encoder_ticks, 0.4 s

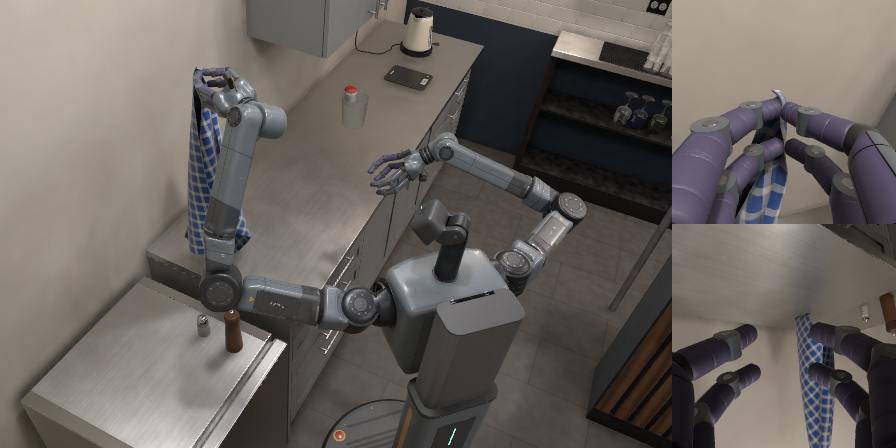R joints 89 66 -73 119 119 -53 -116, 622 -57 1154, 21 79 -57, -97 26 0, 49, tips 22 -34 176, 22 34 176, -22 34 176, -22 -34 176. L joints 114 72 -51 96 -131 80 -49, 620 491 1616, 92 39 -5, 39 -90 22, 0, tips 20 5 174, 22 -9 178, -22 -8 177, -22 10 177. Torso joints 608. Camera -801 677 2449, 67 -28 -69, -33 -94 7
3055,2800,1220,3397,3405,1442,725,49,22,-34,176,22,34,176,-22,34,176,-22,-34,176,3349,2868,1467,3145,559,2955,1489,0,20,5,174,22,-9,178,-22,-8,177,-22,10,177,608

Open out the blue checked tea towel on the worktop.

3055,2800,1220,3397,3406,1442,725,49,22,-34,176,22,34,176,-22,34,176,-22,-34,176,3283,2842,1463,3196,581,2925,1631,0,22,-21,159,22,35,148,-22,37,148,-22,-35,148,608
